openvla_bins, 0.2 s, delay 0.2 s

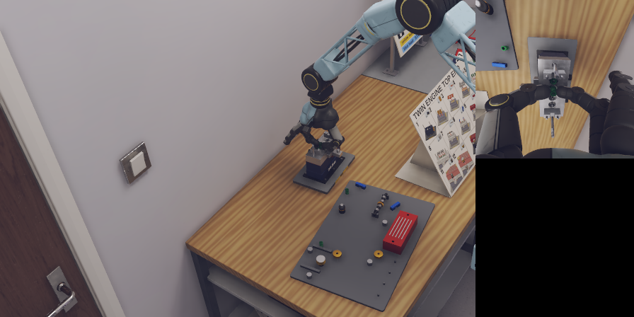R 265 -40 2010, 9 73 68, -82 -33 46, 9, tips 0 -19 158, 30 106 171, 0 13 160, -30 105 171. Camera 1424, -14 -75 -65

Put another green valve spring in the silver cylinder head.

127 116 117 128 127 127 34 128 124 128 128 131 126 128 133 128 128 132 126
